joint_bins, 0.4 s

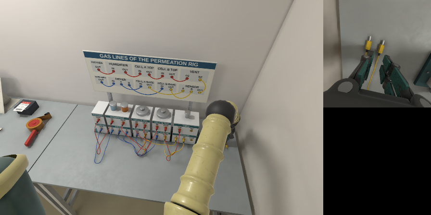R joints 105 28 -21 60 22 -42 151, 795 -733 908, 6 -1 -100, 32 95 1, 26. Torso joints 819. Camera 40 -190 1945, 73 -8 -68, -8 -100 3

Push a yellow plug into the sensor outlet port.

117 128 132 121 131 130 130 57 128
